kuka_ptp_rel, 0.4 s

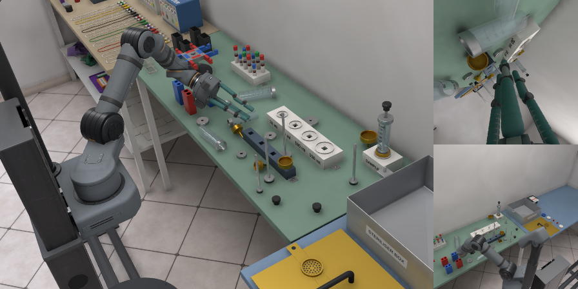R joints -58 29 47 101 -99 78 -58, 621 99 79, 48 -75 -45, 84 54 -1, 32. Torso joints 645. Base. Camera -36 -1196 1069, 30 74 -60, 88 -47 -13

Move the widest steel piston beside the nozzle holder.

PTP_REL {A1 -0.05, A2 -0.19, A3 0.23, A4 -0.34, A5 0.09, A6 0.29, A7 -0.22}
SET_base({forward 0.0, left -101.2, turn_left -0.09})
